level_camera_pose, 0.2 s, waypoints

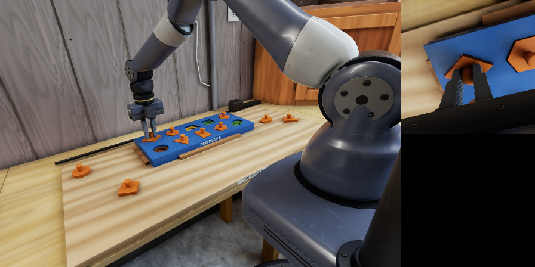R -199 305 665, 0 100 -1, 82 0 57, 17. Base. Camera 372, -3 42 91, 100 6 0
R450576416500600499582500557017 B500500500

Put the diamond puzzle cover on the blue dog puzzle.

R450577416500600499582500557013
